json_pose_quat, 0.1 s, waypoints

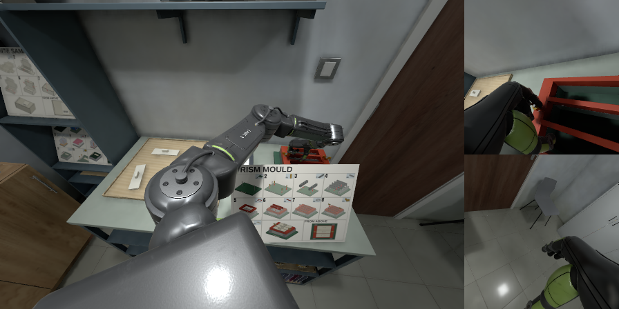R 332 -379 1210, 0 0 -100, 100 1 0, 96, tips 15 -12 123, 21 106 124, 4 106 125, -13 107 122, -28 104 102. L 567 452 907, -2 1 -100, 18 -98 -1, 31, tips 15 -17 124, 15 -83 125, 6 -43 74, -10 -40 66, -22 -39 60. Base. Head 66 43. Camera 58 75 1435, 30 67 -68, 91 -41 0
{"right": {"position": [0.332, -0.379, 1.210], "rotation": [0.000, 0.704, 0.710, 0.001], "gripper": 0.096, "thumb": [0.015, -0.012, 0.123], "index": [0.021, 0.106, 0.124], "middle": [0.004, 0.106, 0.125], "ring": [-0.013, 0.107, 0.122], "little": [-0.028, 0.104, 0.102]}, "left": {"position": [0.567, 0.452, 0.907], "rotation": [0.004, -0.996, -0.089, 0.012], "gripper": 0.031, "thumb": [0.015, -0.017, 0.124], "index": [0.015, -0.083, 0.125], "middle": [0.006, -0.043, 0.074], "ring": [-0.010, -0.040, 0.066], "little": [-0.022, -0.039, 0.060]}, "base": [0.000, 0.000, 0.000], "head": [1.150, 0.752]}

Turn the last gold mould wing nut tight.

{"right": {"position": [0.331, -0.379, 1.210], "rotation": [-0.001, 0.707, 0.707, 0.000]}, "left": {"position": [0.547, 0.444, 0.907], "rotation": [0.002, -0.994, -0.112, 0.009], "gripper": 0.028, "thumb": [0.016, -0.016, 0.124], "index": [0.015, -0.075, 0.125], "middle": [0.006, -0.044, 0.074], "little": [-0.021, -0.039, 0.060]}}
